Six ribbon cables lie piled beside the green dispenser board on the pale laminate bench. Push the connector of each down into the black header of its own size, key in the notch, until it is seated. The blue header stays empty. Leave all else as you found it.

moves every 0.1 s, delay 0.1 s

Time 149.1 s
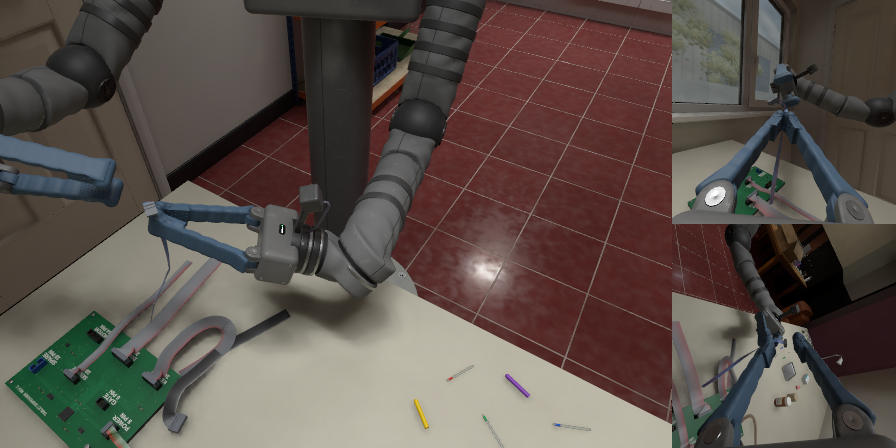C545 R437581347596529501528408472028e396589423 L444593346406465498494509599000e535616426

R494491504445485513500e493500506
R495492505445484514500e494502507
R495493506446483515500e494503508
R496493506446482516500e493503509
R497494506447480517500e496505508
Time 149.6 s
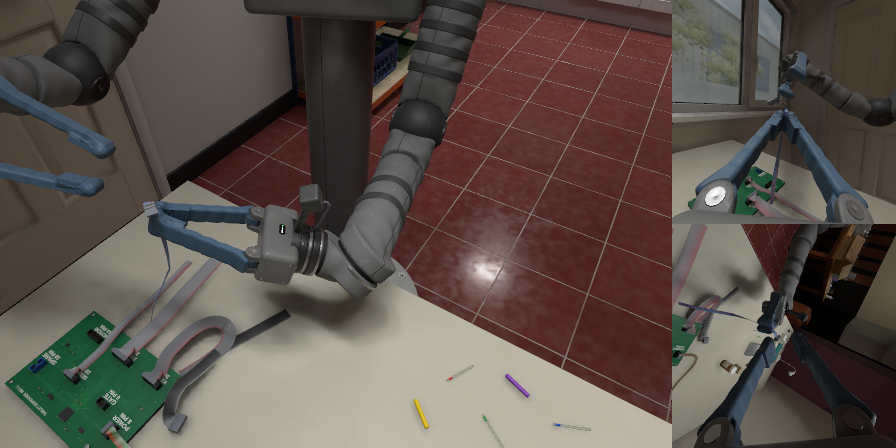C545 R435578349589545491543425550028e392589425 L444593346406465498494509599000e535616426

R499495506448479518497e500507507
R501497506449478519500e503509506
R503498505449478520497e507511506
R505499504450477521500e509513506
R507501503451476522500e512514506
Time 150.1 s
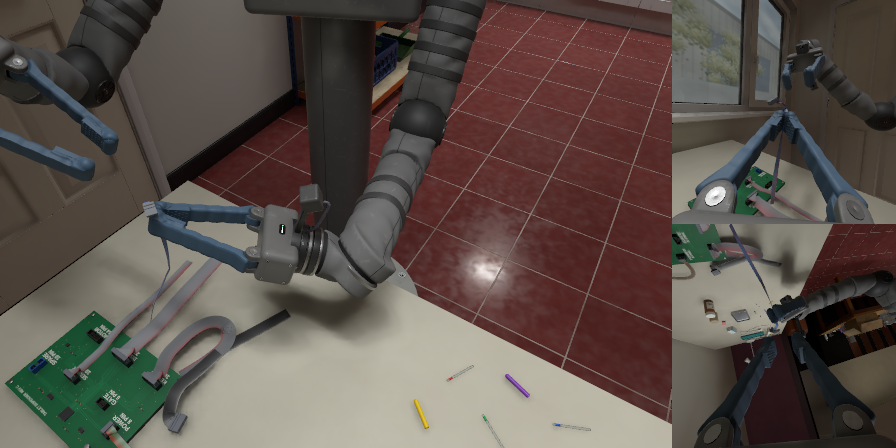C545 R435576351579557478531494595025e392592428 L444593346406465498494509599000e535616426

R508503502452476524500e516516505
R509504502453475525500e519517505
R509505501454475526500e523519505
R508505501454475528500e522518507
R508506500455475529500e524519508
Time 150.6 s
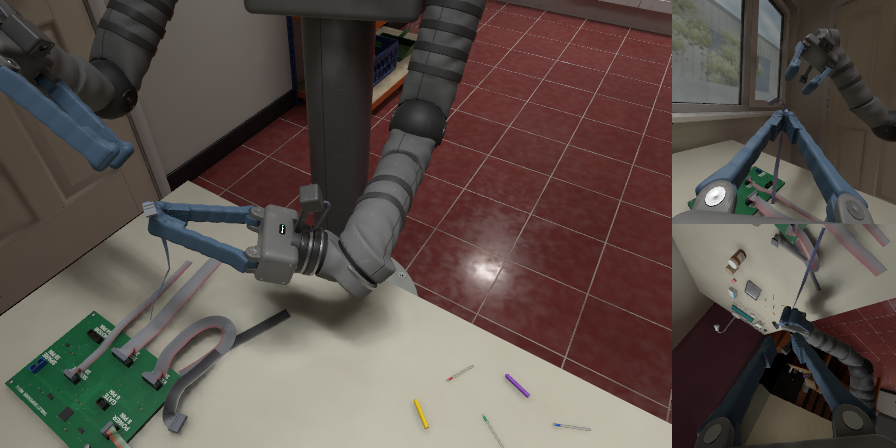C545 R438577352568562462488561579025e399599431 L444593346406465498494509599000e535616426

R508505500456475531500e527520508
R507505499457475532500e532520508
R507506498458475534500e534520509
R506506497459476536500e543520508
R505505496459476537500e554520507
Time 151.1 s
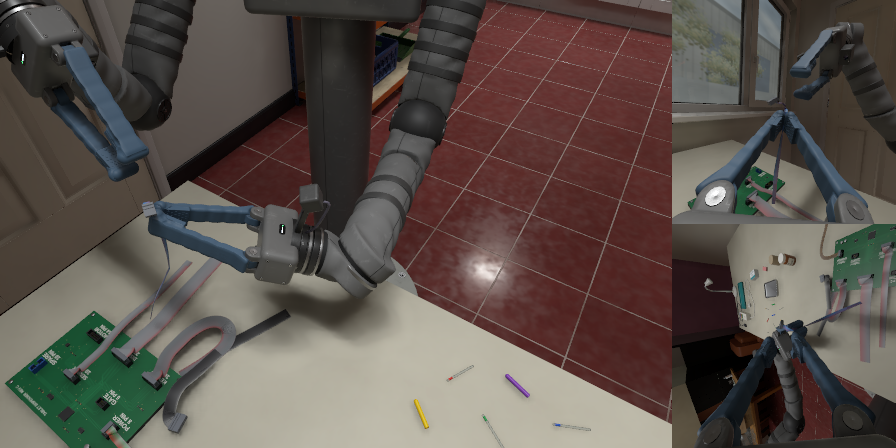C545 R441580352556562445436575519025e411607434 L444593346406465498494509599000e535616426

R505505496460477539500e564518507
R505505496462478540500e567515509
R505504495464480540500e560513513
R505504494467482539500e533513521
R506506490475487530500e514511521
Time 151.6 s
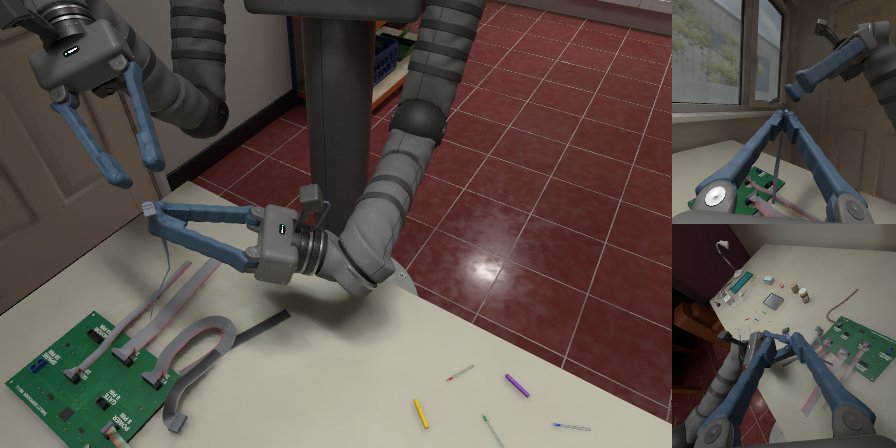C545 R444581350544554429410524463025e435614437 L444593346406465498494509599000e535616426

R506508487484492519500e499509517
R505507488492496509500e493505510
R504505493e489503507
Re490502504
hold
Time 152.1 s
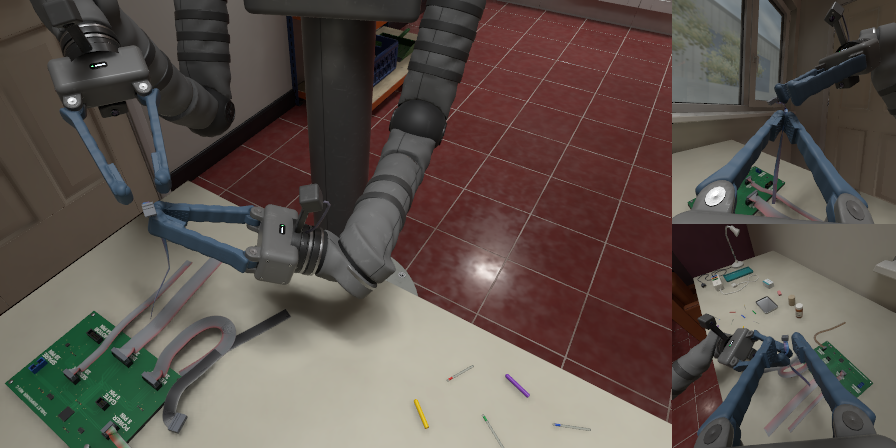C545 R445584346540550423412496452025e436617444 L444593346406465498494509599000e535616426

hold
hold
R501503495502503500497e500499498
R502506490503505501500e499499498
R503507488e495499498
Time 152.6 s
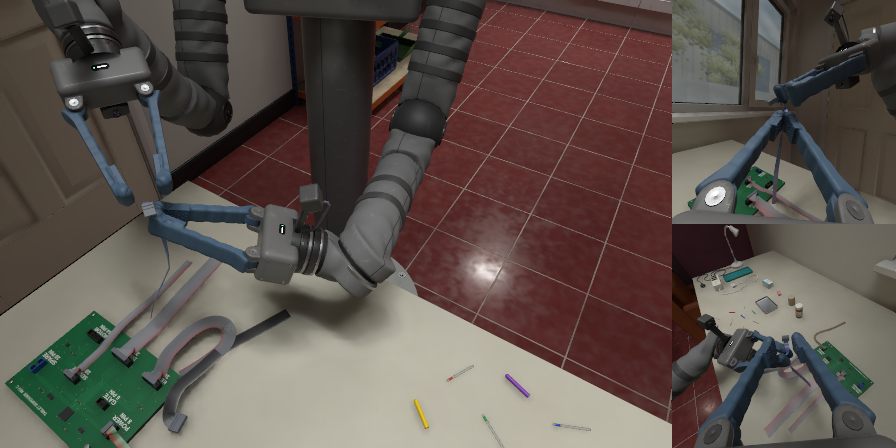C545 R446584345539551423412496453025e435618444 L444593346406465498494509599000e535616426

R503506490501503500500e491500500
R502504494e488500502
R502502496e487500503
Re490500502
hold
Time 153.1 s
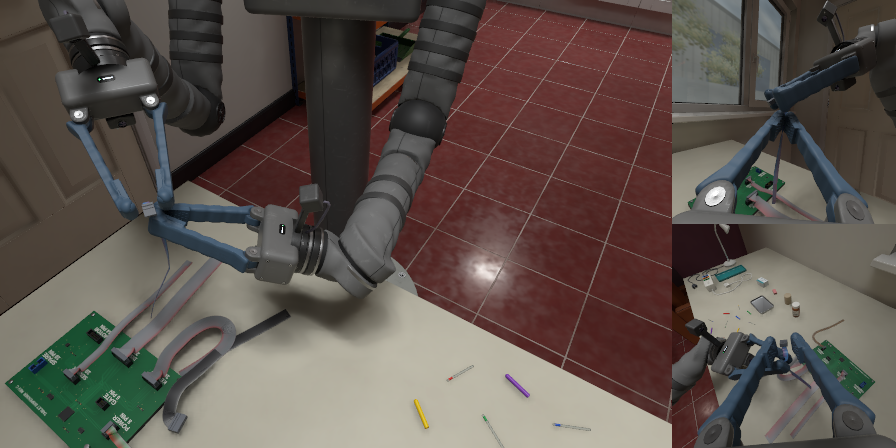C545 R447586342536552422410497456022e431617444 L444593346406465498494509599000e535616426

hold
R499500500500500500478
hold
hold
R500500500
hold
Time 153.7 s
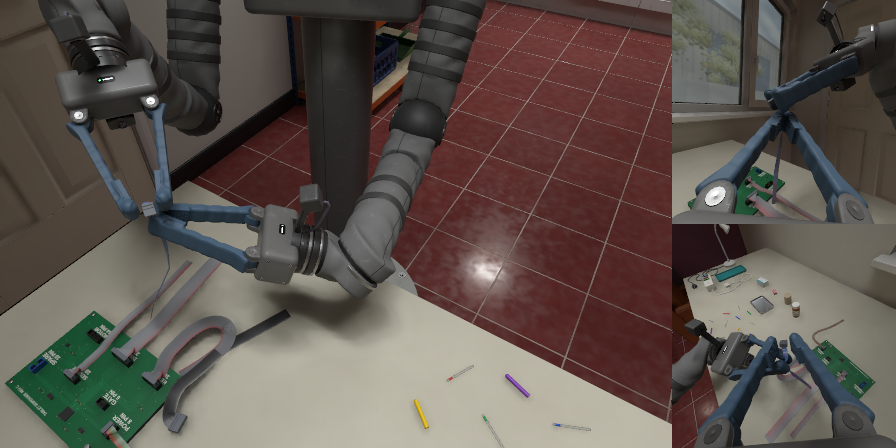C545 R447587342536552422410497456011e430617444 L444593346406465498494509599000e535616426

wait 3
L500503500
L500505500500500500516
L500505500
hold
hold
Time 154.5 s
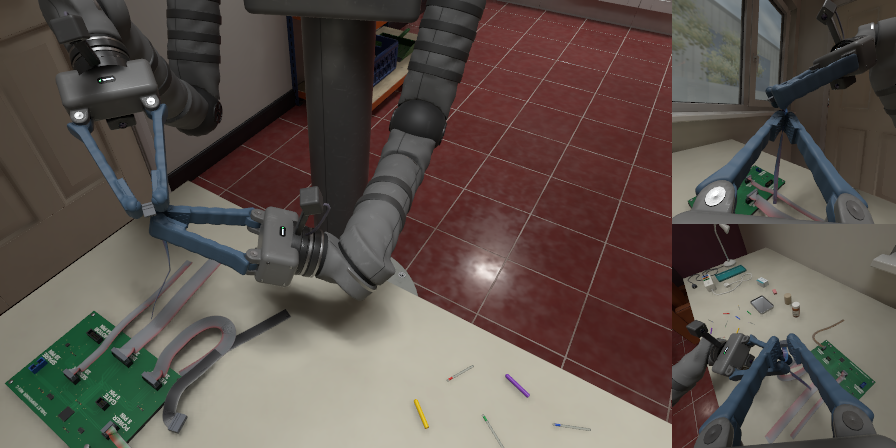C545 R447587342536552422410497456010e430617444 L444594346406465497494509599000e535616426

hold
hold
R500498501 L502501500500500500528
R497490507 L515503500
R494482515502501500500 L529504499
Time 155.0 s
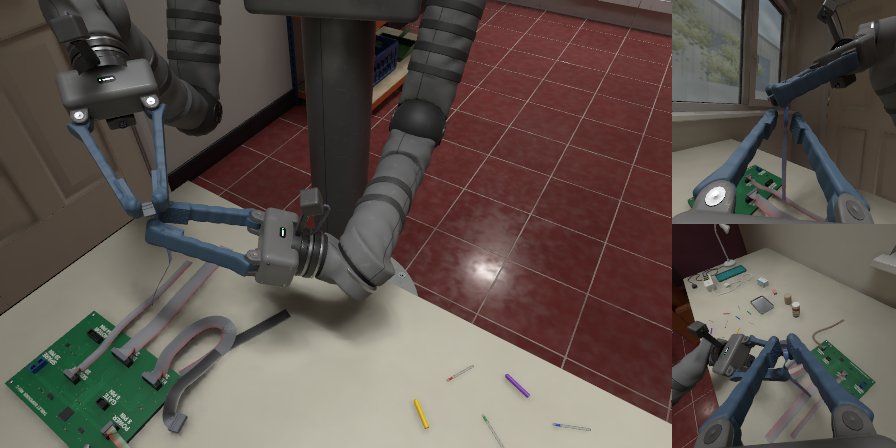C545 R447586342536552422410497456010e430617444 L444595346406465498494509599032e535616426

R494488521507504498500e489495493 L540499497
R497504523513508496500e494497495 L541493496
R500530522522514494500e504500499 L530491496
R501549517529520494500e510501499
R496559502533524494500e514496488
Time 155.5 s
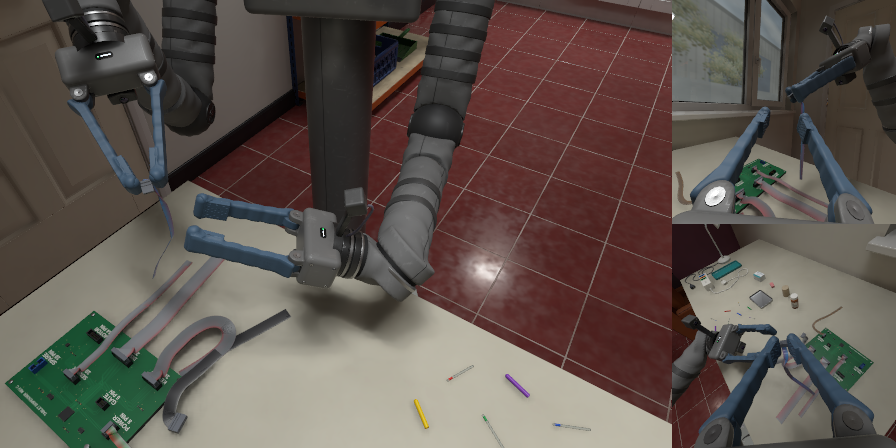C545 R445585349532560426407505464010e427616443 L457594345406466497494509599044e544618426

R488558486534527495500e515488474
R479554469534528496500e514478460
R473550458533529498500e511469451 L500500500
R470547451531529500500e506462446
R470546450530529502500
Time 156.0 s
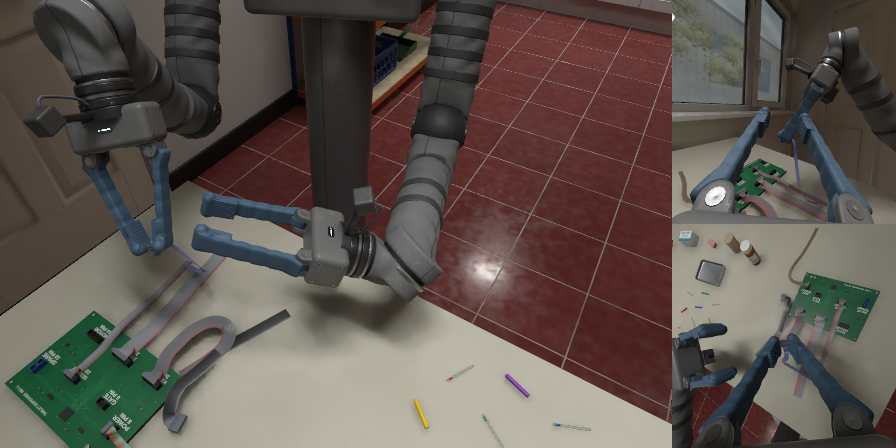C545 R440609343515587454402521507010e433611432 L459593345406465497494509599044e544618426

R472543452526526504500
R473541455522523505500
R474539459515518505500
R475539463510513503500
R478538468504507502500
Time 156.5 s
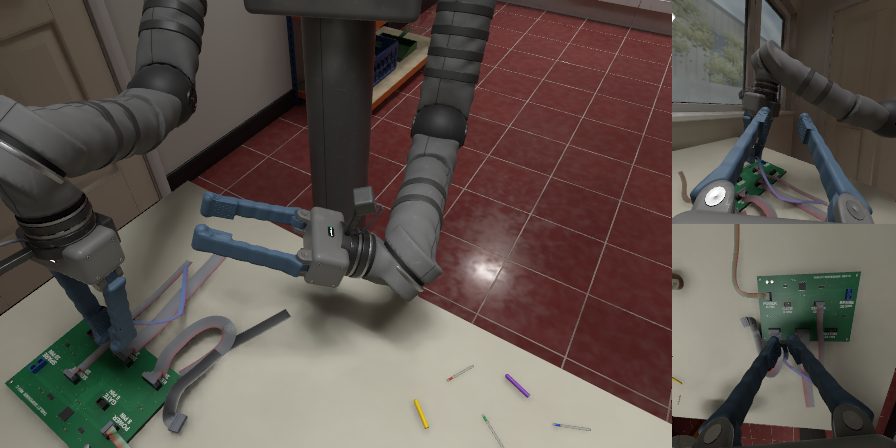C545 R429627324501599489411506546010e429590410 L459593345406465497494509599044e544618426

R481536473
R486530480
R492522488497500501500
R496514494
R499509498
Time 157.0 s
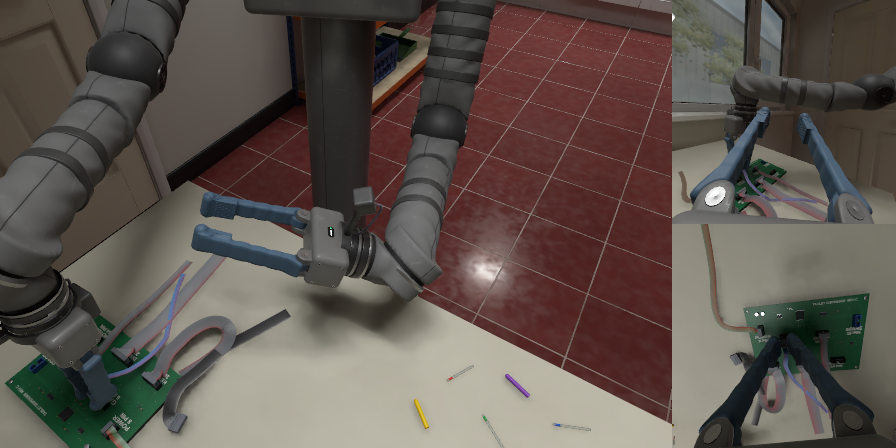C545 R422641314498600494414502552010e425575402 L459593345406465497494509599044e544618426

R499506499
hold
hold
hold
hold
R500502501497493503500
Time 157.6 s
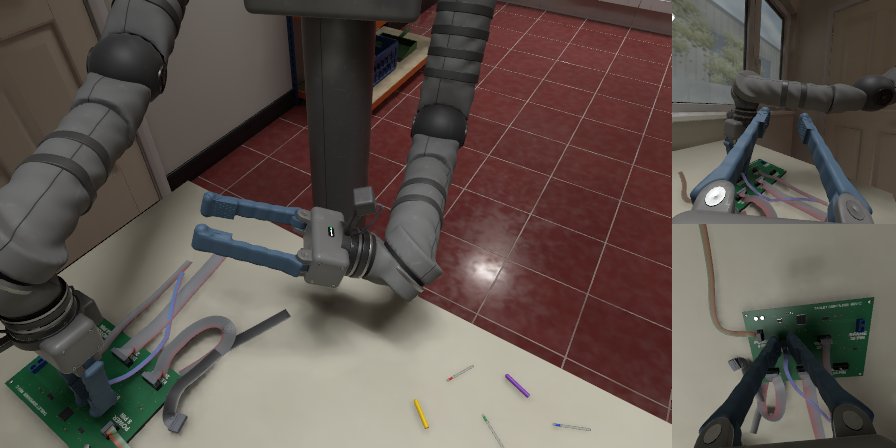C545 R422643313497600492414502552010e425576402 L459593345406465498494509599044e544618426

R500501502494489505500
R500501502494494505500
R501501502496504503500
R501501501498513501500
R501501501499515500500
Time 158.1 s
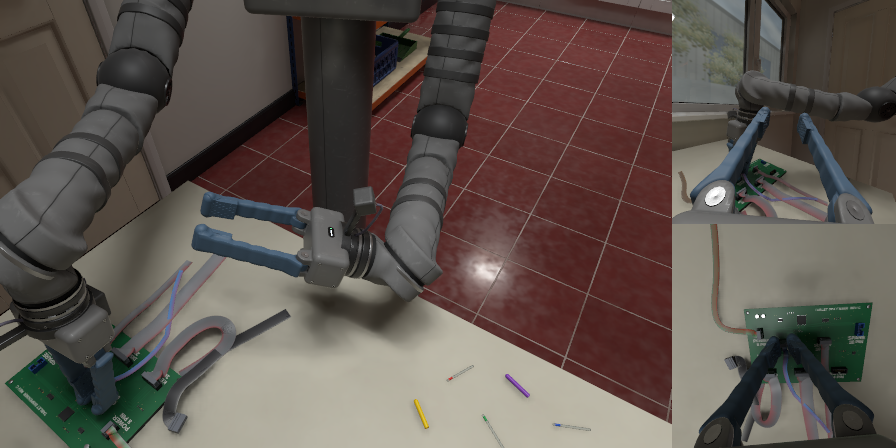C545 R422643314493599485412501548010e424583407 L459593345406465498494509599044e544618426

R500501501499507500500
R500501501500497500500
R500501501500490501500
R500502501501489501500
R500502501502497499500
